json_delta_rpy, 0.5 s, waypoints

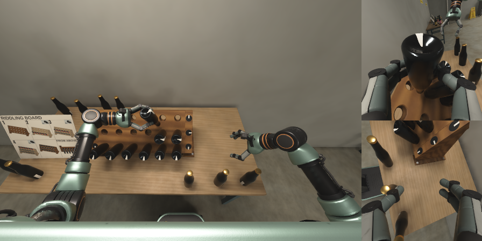R 433 -251 285, 33 44 -84, 94 -23 25, 73, tips 0 -46 145, 12 44 147, -12 44 147. L 546 148 361, 25 -94 -24, -92 -15 -35, 46, tips 0 31 145, 12 -31 146, -12 -33 147. Base. Head 0 52. Camera 130 0 862, 62 0 -78, 0 -100 0

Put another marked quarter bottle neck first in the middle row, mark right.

{"right": {"position": {"x": -77.3, "y": -112.5, "z": -55.5}, "rotation": {"roll": -24.5, "pitch": 17.4, "yaw": -8.0}, "thumb": {"thumb_x": 0.0, "thumb_y": 0.1, "thumb_z": 0.3}, "index": {"index_x": 0.0, "index_y": -0.3, "index_z": 0.0}, "middle": {"middle_x": 0.0, "middle_y": -0.3, "middle_z": 0.0}}, "left": {"position": {"x": -68.6, "y": 49.8, "z": -84.7}, "rotation": {"roll": 23.6, "pitch": -23.3, "yaw": -20.8}, "grip": 0.25, "thumb": {"thumb_x": 0.0, "thumb_y": -33.3, "thumb_z": -12.8}, "index": {"index_x": 0.0, "index_y": 26.1, "index_z": -8.0}, "middle": {"middle_x": 0.0, "middle_y": 27.7, "middle_z": -8.1}}, "head": {"pan": -0.1, "tilt": 0.0}}
